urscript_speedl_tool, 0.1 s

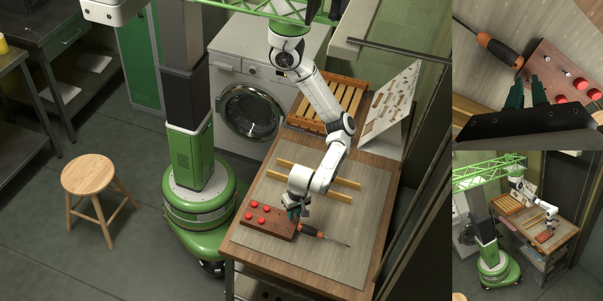R 242 1383 950, 0 100 0, -93 0 -37, 20. Base. Camera 2311, -1 73 68, 100 1 0

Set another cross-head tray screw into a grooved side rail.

speedl(in_tool([0.002, 0.000, 0.004, 0.00, 0.00, 0.00]), a=5)
rq_move(255)
set_base([0.000, 0.000, 0.00])
